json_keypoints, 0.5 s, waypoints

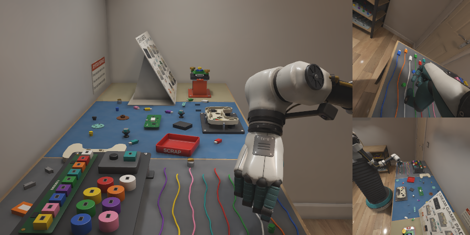R 496 -190 33, 0 0 -100, 72 69 0, 9, tips 17 30 107, 18 64 107, 6 43 75, -10 40 66, -22 39 60. Base. Camera 870 176 372, -45 -84 -31, -88 48 0
{"arm": {"points": [495.9, -189.6, 152.6, 485.2, -199.8, 32.6, 506.1, -179.6, 32.6], "thumb": [17.4, 29.7, 106.6], "index": [17.6, 64.3, 107.3], "middle": [6.4, 43.3, 74.6], "ring": [-9.7, 39.9, 66.3], "little": [-21.5, 39.0, 59.8]}, "base": [0.0, 0.0, 0.000]}

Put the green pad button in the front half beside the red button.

{"arm": {"points": [493.2, -179.1, 123.2, 482.4, -189.2, 3.2, 503.3, -169.1, 3.1], "thumb": [17.4, 29.3, 106.3], "index": [17.1, 64.4, 107.2], "middle": [6.4, 43.4, 74.2], "ring": [-9.8, 39.9, 66.4], "little": [-20.9, 39.2, 59.6]}, "base": [0.0, -0.1, 0.000]}
